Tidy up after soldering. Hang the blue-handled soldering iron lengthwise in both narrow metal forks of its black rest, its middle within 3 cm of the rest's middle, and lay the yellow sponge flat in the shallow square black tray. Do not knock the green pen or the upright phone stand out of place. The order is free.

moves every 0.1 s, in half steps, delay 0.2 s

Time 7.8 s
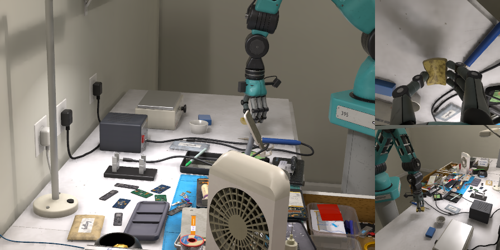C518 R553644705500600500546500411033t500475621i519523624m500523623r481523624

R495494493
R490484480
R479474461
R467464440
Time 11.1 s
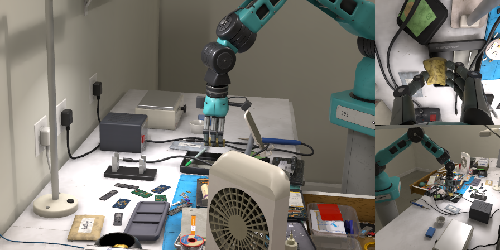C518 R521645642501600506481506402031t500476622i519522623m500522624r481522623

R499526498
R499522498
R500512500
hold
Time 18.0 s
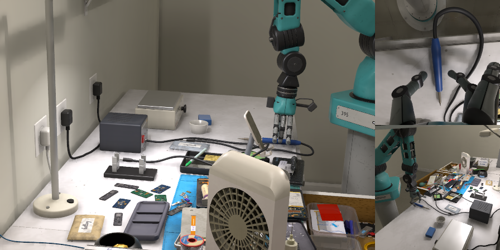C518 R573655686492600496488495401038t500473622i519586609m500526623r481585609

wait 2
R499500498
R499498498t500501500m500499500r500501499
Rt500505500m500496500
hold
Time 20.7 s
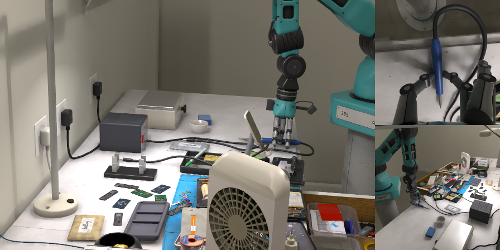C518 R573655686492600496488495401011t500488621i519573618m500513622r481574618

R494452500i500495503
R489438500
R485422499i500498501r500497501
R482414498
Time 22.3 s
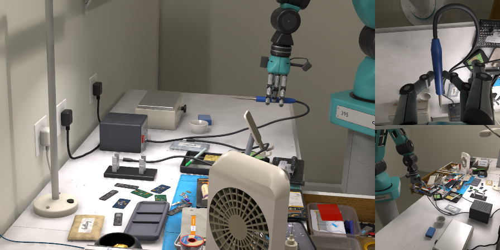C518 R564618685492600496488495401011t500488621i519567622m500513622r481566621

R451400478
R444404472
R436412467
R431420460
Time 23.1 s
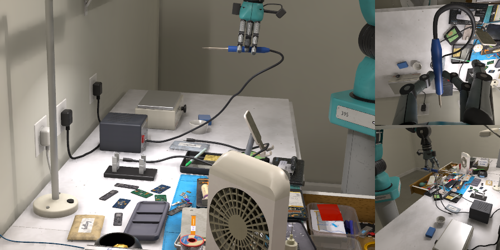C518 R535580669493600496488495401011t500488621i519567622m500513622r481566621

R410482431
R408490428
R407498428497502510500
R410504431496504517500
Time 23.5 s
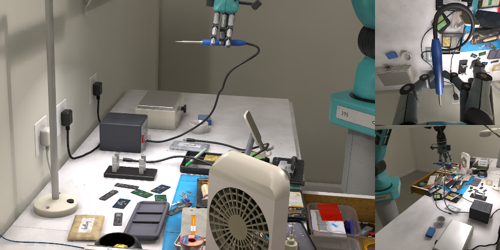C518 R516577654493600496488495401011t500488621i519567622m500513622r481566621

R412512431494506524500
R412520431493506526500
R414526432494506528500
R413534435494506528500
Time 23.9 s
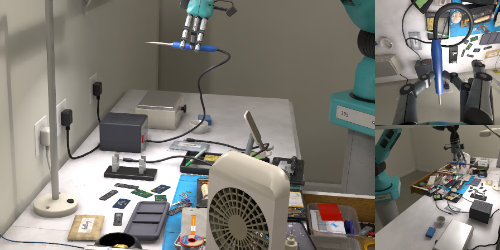C518 R499580641479597493485490402011t500488621i519567622m500513622r481566621

R414540436492508531500
R415548440492508531500
R419558445494506528500
R424570452495506526500
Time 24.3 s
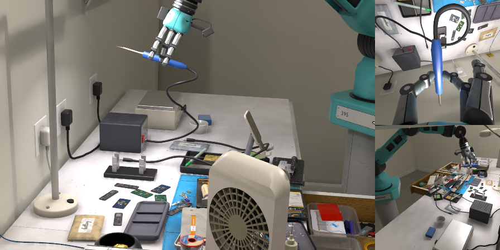C518 R478590627457590490483481403011t500488621i519567622m500513622r481566621

R430582462497506525500
R436592471498504524500
R445598480498504524500
R456604485500504522500
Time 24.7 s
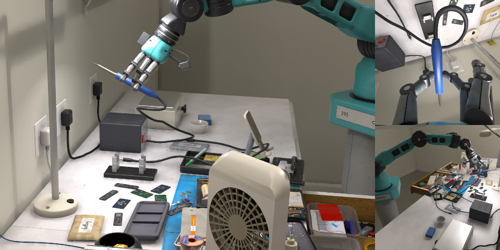C518 R464607619443581490483476404011t500488621i519567622m500513622r481566621

R469596491499502515500
R479590495499502509500
R487584499
R493582498
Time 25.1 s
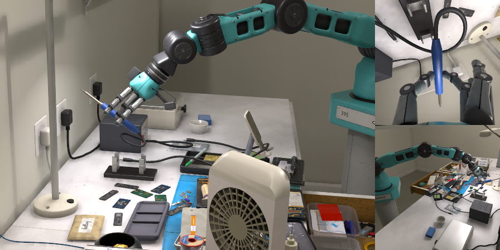C518 R458625618435576491483474405011t500488621i519567622m500513622r481566621

R496566500
R498550501
R500524500
R500510500
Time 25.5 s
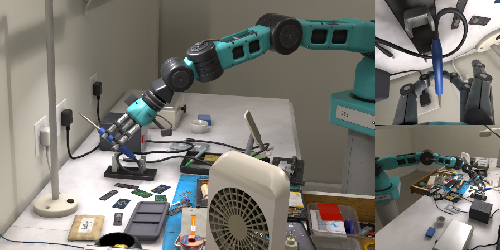C518 R457639617435575491483474405011t500488621i519567622m500513622r481566621

hold
hold
hold
R503488501499494498500
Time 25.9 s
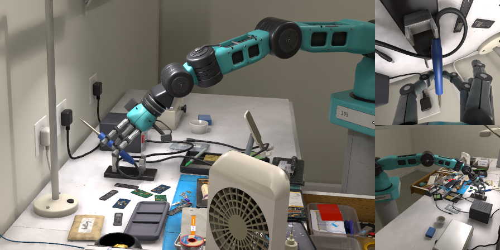C518 R457640617435575491483474405011t500488621i519567622m500513622r481566621

R506476504500488494500
R508468505498484488500
R516476503498484484500
R524492502499486481500
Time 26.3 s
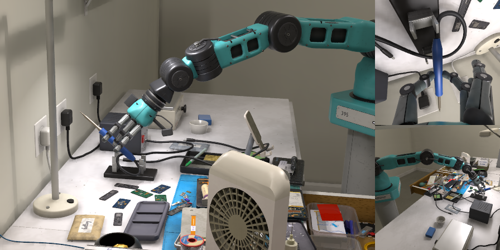C518 R458636618439578486489474404011t500488621i519567622m500513622r481566621

R530512499499488479500
R529524498499492481500t500519490i500499500m500469482
R525528497499496485500
R522532496499498487500
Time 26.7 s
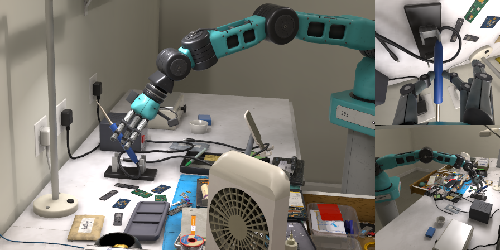C518 R464637617451585481493474404010t500488621i519566622m500514622r481566621

R522536496500500489500
R516530496501500491500
R511522496
R507516497501498497500
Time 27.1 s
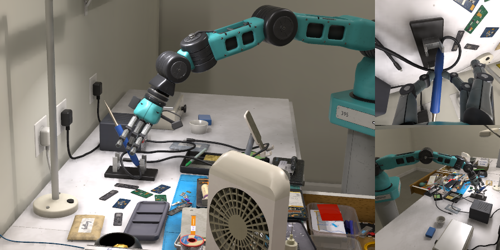C518 R466641617456588480491474404011t500488621i519566622m500513622r481566621

hold
hold
hold
hold
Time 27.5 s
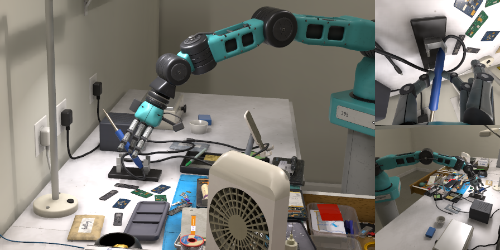C518 R467642617457588480492474404011t500487621i519566622m500513622r481566621

hold
hold
hold
hold
hold
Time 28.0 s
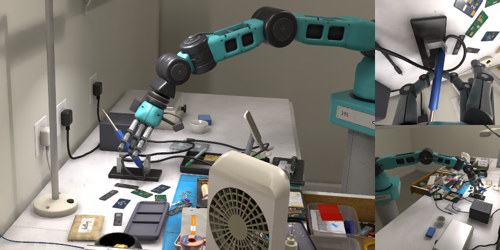C518 R467642617457588480492474404011t500487621i519566622m500513622r481566621

R500496500
R498484501
R496474501501498502500
R493466503501494504500
R494458502501488504500
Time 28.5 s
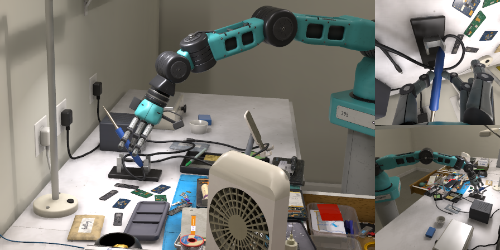C518 R467639617457588479492474404011t500487621i519566622m500513622r481566621

R498454501501486502500
R501458502500486500500
R500468500500488500500
R500482500
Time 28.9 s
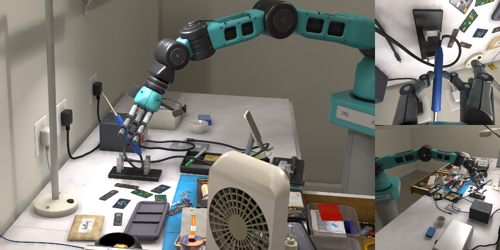C518 R466629617458587476502474403011t500487621i519566622m500513622r481566621

R500492500
hold
hold
hold
R506498498501496497500
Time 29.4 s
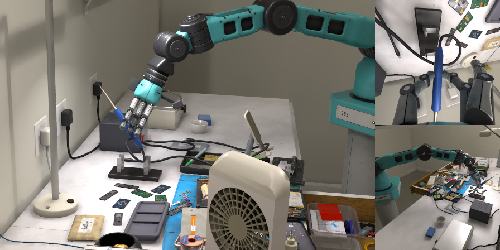C518 R466628617458587475504474403011t500487621i519566622m500513622r481566621

R514496497504490494500
R523496493506484493500
R529496491507478491500
R528500494507478491500
R520508497505482492500
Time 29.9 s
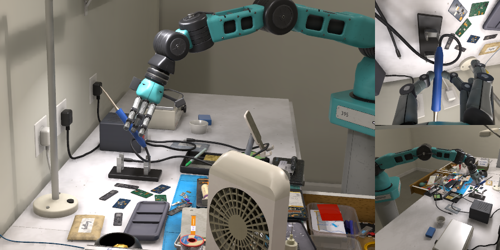C518 R471627616465590474513477403011t500487621i519566622m500513622r481566621

R512520498502488495500
R506532498502494499500
R502532499500496500500
R502528499500496500500
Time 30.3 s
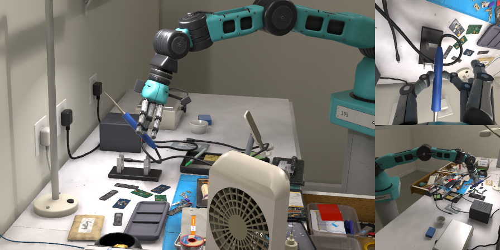C518 R473630616471592474521479404011t500487621i519566622m500513622r481566621

R499518503
R499506498
hold
R500502500
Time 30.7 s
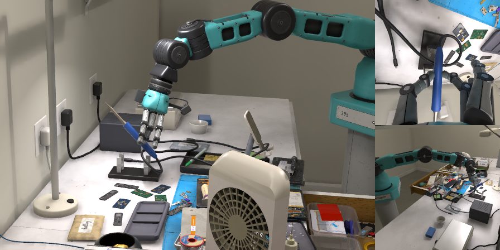C518 R474635615472592473523479405011t500487621i519566622m500513622r481566621

hold
hold
hold
R498510501499502503500
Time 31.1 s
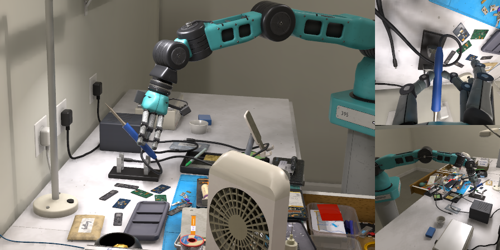C518 R474635615472592473523479405011t500487621i519566622m500513622r481566621

R496520500499504503500
R494524500499508503500
R494522500501510502500
R494518500500516504500
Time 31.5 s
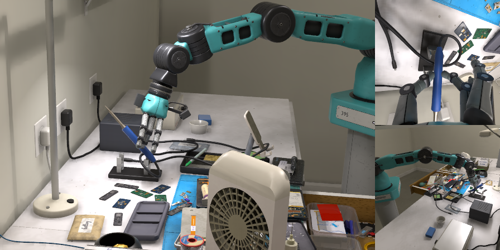C518 R473639616469591474519479404011t500487621i519566622m500513622r481566621

R492516501500520504500
R492514501500520504500
R491516499500520504500
R493514498500518504500
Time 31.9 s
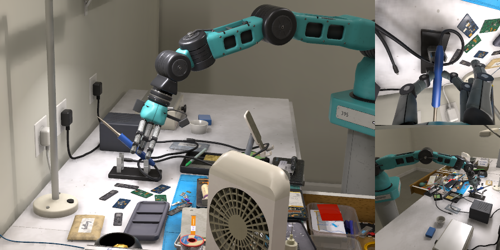C518 R471642616464591478508479403011t500487621i519566622m500513622r481566621

R496512500501514504500
R496506501
hold
R498502501
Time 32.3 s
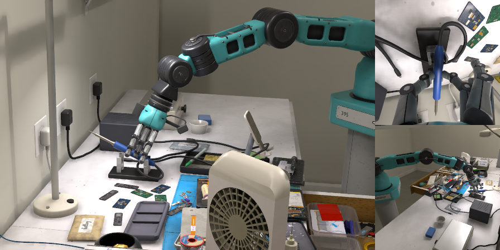C518 R470644616460590482499479402010t500488621i519566622m500512622r481566621

Rt500520489m500472483
hold
hold
hold
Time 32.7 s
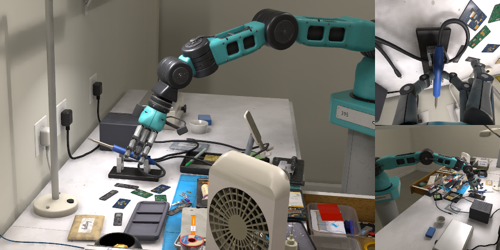C518 R470645616460590482499480402008t500488621i519566622m500511621r481566621

hold
hold
hold
R505504496499500498500
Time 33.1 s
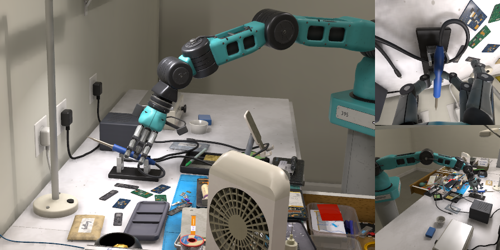C518 R470645616460590482499480402007t500489620i519566622m500511621r481566621

R511508494500498496500
R513510495500500494500
R512510498500502494500t500518491m500471483
R512512498500504494500
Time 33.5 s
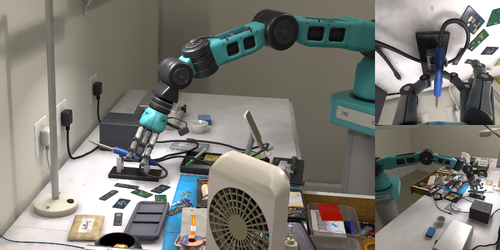C518 R472646615463591482498479402009t500489620i519566622m500513622r481566621

R509512496500504496500
R506510498
hold
R504508500
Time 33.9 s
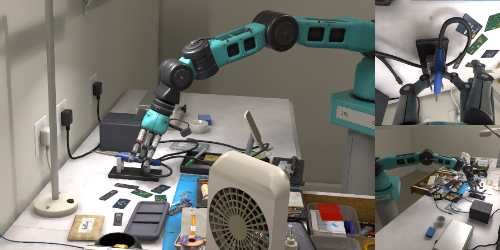C518 R473647615465592482495479402010t500488621i519566622m500514622r481566621

hold
hold
hold
Rt500510496m500483493
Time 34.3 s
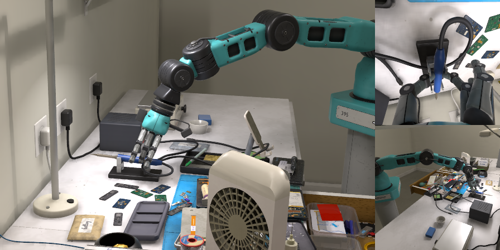C518 R474647615465592482495479402010t500488621i519566622m500514622r481566621

Rt500499500m500499500
Rm500500501
R502506499500500500500t500499500m500500499
Rt500499500m500499499
Rt500499500m500500499
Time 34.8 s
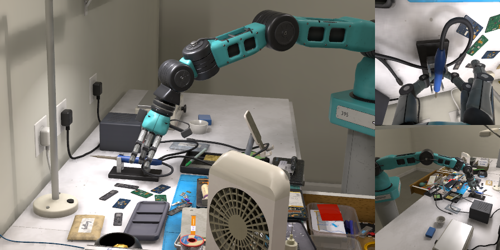C518 R474648615465592482495480402014t500487621i519566622m500516623r481566621

Rt500495500i500501499m500503500r500501499
Rt500489500i500510494m500507500r500510495
Rt500487500i500514492m500509500r500514492
Rt500488500i500513492m500508500
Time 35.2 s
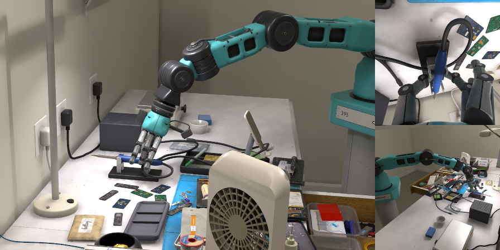C518 R474648615465592482495479402019t500484621i519566621m500518622r481566621

Rt500495501i500509494m500502501r500510493
Rt500500501i500507495m500498501r500508494
hold
Rt500502500i500504497m500498500r500504497
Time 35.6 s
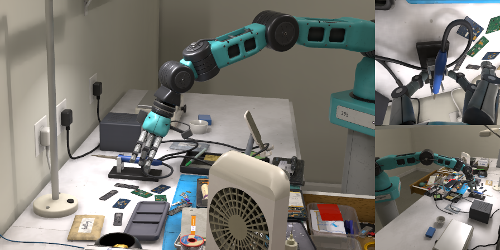C518 R474648615465592482495479402037t500473621i519580613m500525623r481581613

Ri500503498
Rr500501499
R500492500i500501499
R505478502
R510462505t500497500m500504500r500502498
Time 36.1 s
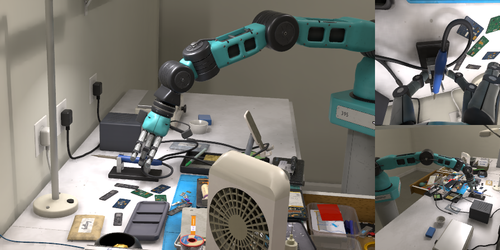C518 R474648615465592482495479402033t500475622i519586609m500523623r481586609

R515448505t500493500m500507500r500502498
R520438507t500492500m500508500
R527426509
R530430510
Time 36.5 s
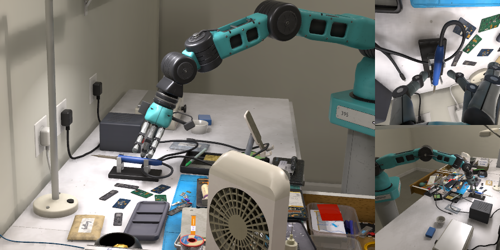C518 R476639616465592482495479402040t500472622i519586609m500527623r481584611

R524446508r500502498
R515470505
R505486502
Rr500502498
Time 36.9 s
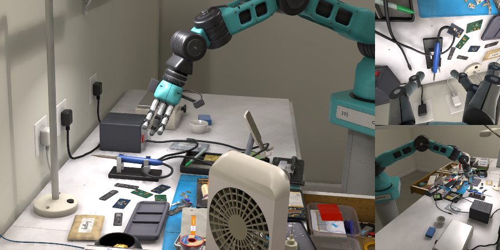C518 R481626617465592482495479402049t500468622i519586609m500531623r481583612

hold
Rr500502498
Rr500504496
hold
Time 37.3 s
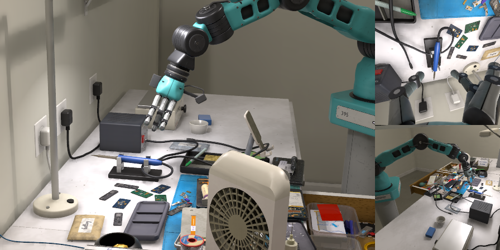C518 R482625617465592482495479402049t500467622i519586609m500531623r481581613

hold
hold
hold
hold
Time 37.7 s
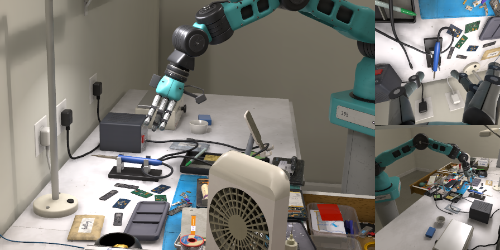C518 R482625617465592482495479402049t500467622i519586609m500531623r481582612

hold
hold
hold
hold
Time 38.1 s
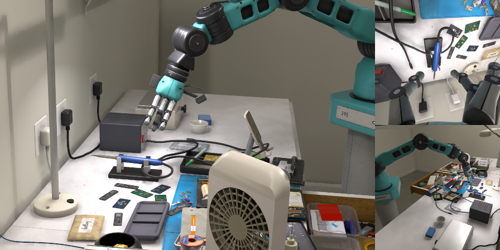C518 R482625617465592482495479402049t500467622i519586609m500531623r481582612

done
